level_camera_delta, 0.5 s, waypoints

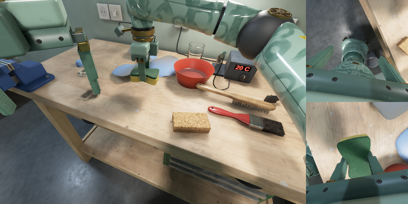R -29 264 432, 0 100 1, 22 -1 98, 46. L -151 135 161, 0 100 0, 93 0 38, 110. Camera 360, 0 68 73, 100 0 0

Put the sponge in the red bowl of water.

R607477551499501500498 L500500499500500500500
